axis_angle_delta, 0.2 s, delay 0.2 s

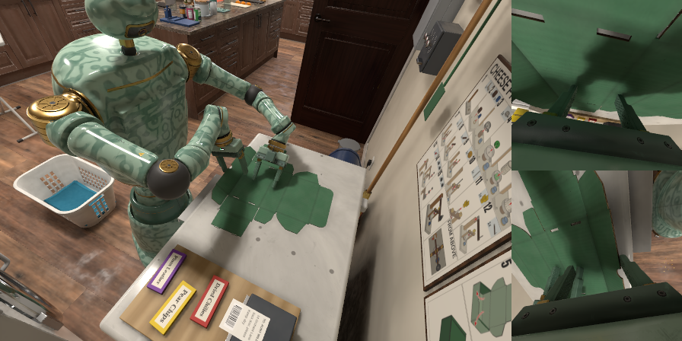R 401 49 55, 34 1 -94, -94 0 -34, 81. L 509 83 19, -1 -65 -76, 100 -1 0, 70. Base. Camera 696 -494 656, -26 67 -70, 90 42 7

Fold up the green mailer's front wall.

right position: 2.1 0.0 0.7; rotation: 0.00 -1.00 -0.04 7.9; gripper: 8.0
left position: 0.8 -0.1 -0.7; rotation: 0.94 0.30 -0.13 0.6; gripper: 7.0
base: 0.0 0.0 0.0
